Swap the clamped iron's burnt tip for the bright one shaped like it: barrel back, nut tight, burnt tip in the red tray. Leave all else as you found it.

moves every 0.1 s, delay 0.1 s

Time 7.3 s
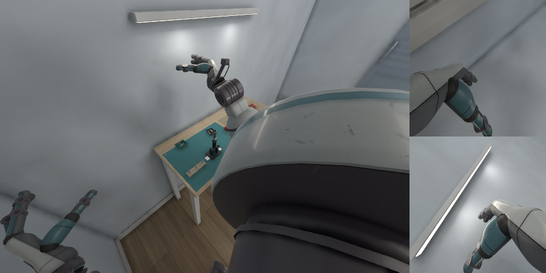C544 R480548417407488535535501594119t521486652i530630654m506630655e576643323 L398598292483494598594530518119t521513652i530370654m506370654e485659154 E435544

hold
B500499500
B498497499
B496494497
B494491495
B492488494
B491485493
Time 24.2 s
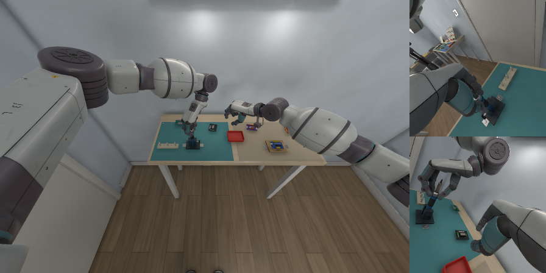C549 R536630399474593526434463565016t521532653i523583654m509554593e642588284 L481632383500600500543500590014t521460653i535426655m509426654e419543336 E500549

L500500500500447500500e470510492
L500500499500446500500t502485496m499506497
L501500499500445500500t504483495i497509497m499508497e454504484
L501500499500445499500t504482495e449499480
L501500499501445499500t504481494i498509497m500508497
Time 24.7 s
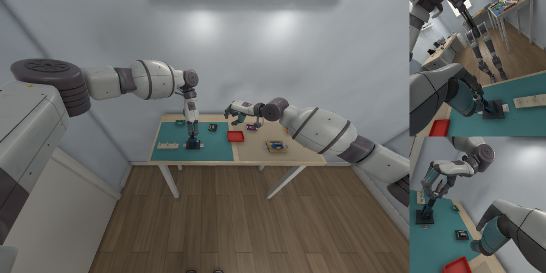C549 R536630399474593526434463565016t521532653i523583654m509554593e643588284 L481632382498600500457499590014t520460653i535428655m508426654e404546331 E500549

L501500499501445499500e447492473
L502500499501448499500
L502500499501451499500t505480494e463480477
L502500499501458499500
L502500499501465499500e484471488
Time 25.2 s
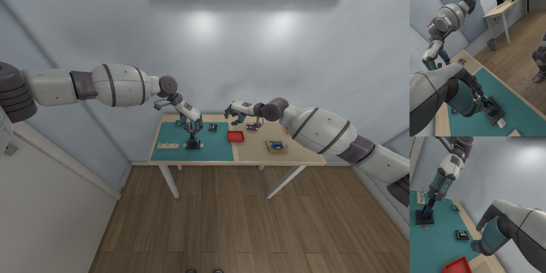C549 R536631399474593526434463565016t521532653i523583654m509554593e643588284 L481633383499600499400499505013t520461653i534429655m509426654e378537317 E500549

L502500499501469499500e497462495
L503500499500472500500
L503500499500480500500
L502501499501488500500
L502501499501492501500
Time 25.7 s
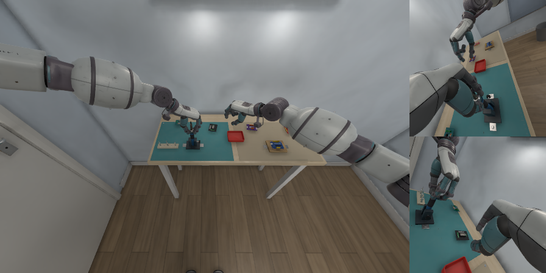C549 R536630399474593526434463565016t521532653i523583654m509554593e643588284 L481632383501600499409500459013t520462653i534430654m509426654e378521316 E500549

L502501500500492501500e522468506
L502501500500492501500
L502502500500492502500e530467507
L501501499500493502500t507479494i498505498e525474505
L500501499500493501500e515486503
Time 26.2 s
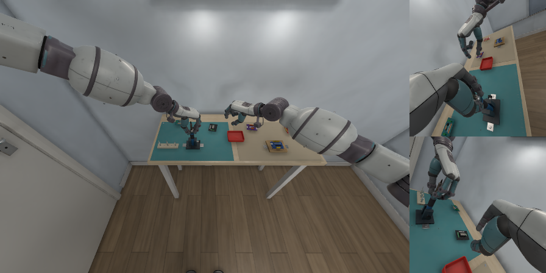C549 R536630399474593526434463565016t521532653i523583654m509554593e643588284 L481632383501600500417501444013t520462653i534431654m509426654e389505318 E500549

L501502500500492501500
L501502499499492501500e490512499
L501501500500492501500
L500501500500492501500t504479494i500504499m499509496
L500501500501492501500
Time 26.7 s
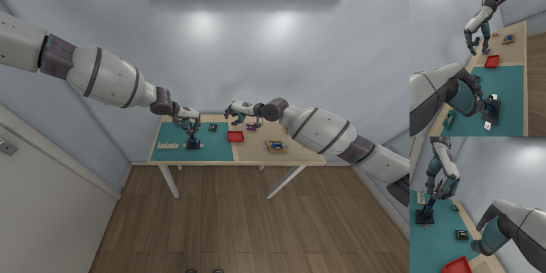C549 R536631399474593526434463565016t521532653i523583654m509554593e643588284 L481632383501600499426500433013t522461654i533431654m509425654e387507318 E500549

L501501501501484502500
L501501501500472502500e481538497
L500500502501465501500e493532502
L500500502501458501500
L500500502501450502500t502481494m500511496e521520517
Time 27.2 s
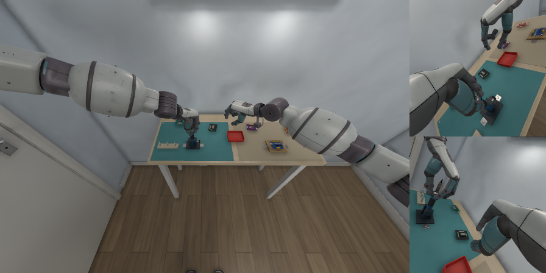C549 R536630399474593526434463565016t521532653i523583654m509554593e643588284 L481632382501600499465500406012t523460653i534430654m508424654e379525317 E500549

L500500502500445502500e535513524
L500500502500444503500
L500500501500445503500e547514526
L499500501500445503500e549514524
L499501501499445503500
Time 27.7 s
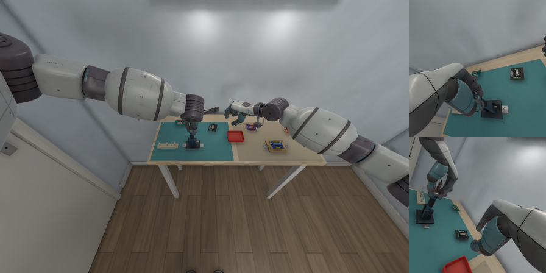C549 R536630399474593527434463565016t521532653i523583654m509554593e642588284 L481632383503600500561499421012t523459653i534430654m508424655e398533329 E500549

L499500500499445503500t501482494e543522517
L499500500498445503500e540518514
L500501499498445503500e541498512
L500500499499461502500e533487509
L500500498499484502500
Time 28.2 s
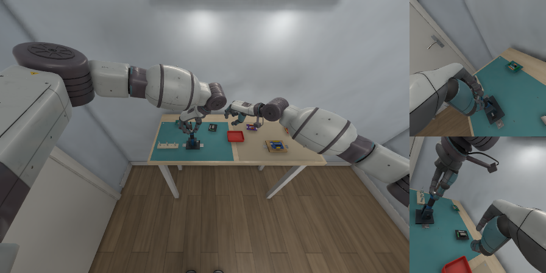C549 R536630399474593526434463565016t521532653i523583654m509554593e643588284 L481632383501600501600499502012t523459653i534430655m508424655e415538335 E500549

L500500498t500483494m500512494
hold
Lt499485495m500511495
Lt499493498i499502499m500505498
Lt500499500i500499500m499500500
Lt500501500m500499500
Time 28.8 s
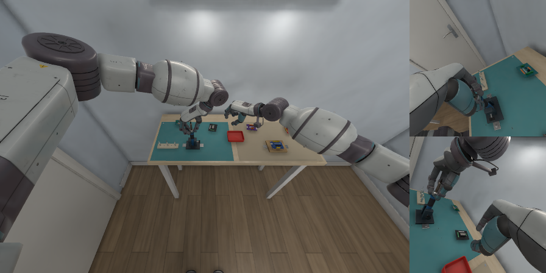C549 R536630399474593526434463565016t521532653i523583654m509554593e643588284 L481632383500600500599500517014t524460653i535428655m508423655e419536336 E500549

L500500499499502500500m500499500
L500500499500503500500t500501500i500499500m500499500
L500500499500505500500t500502500i500498500m500498500
L500500499500511500500t499506500i499494500m500494500
L499500500499519500500t498508500i499487499m500492500
L499500500500532500500i499487499m500495500e489484496
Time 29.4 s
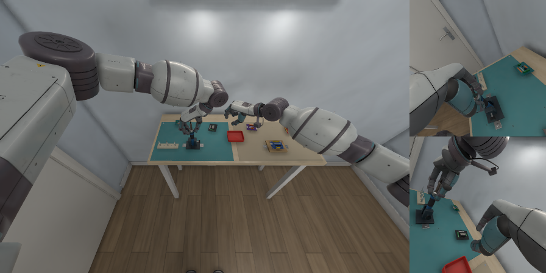C549 R536630399474593526434463565016t521532653i523583654m509554593e643588284 L481632382501600500600499508021t524463653i535424655m508419655e417535336 E500549

L499500500500546500500i499493500
L500498499500554500500i500500501m500501500e471476489
L500499499500555499500t499500500e463476485
L500499499501555498500i500502500
L499499499501556498500e454485478
